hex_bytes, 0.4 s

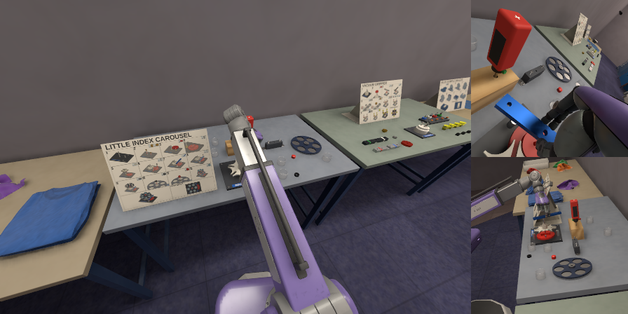R 78 494 625, -4 100 -1, 89 4 46, 20, tips 15 29 122, 23 64 123, 7 64 123, -8 28 65, -17 31 56. Base. Camera 644, 0 67 74, 100 0 0

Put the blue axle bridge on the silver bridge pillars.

6BC8BFABD81181EA37F22800800800800800800800800800800800800800800800800800800
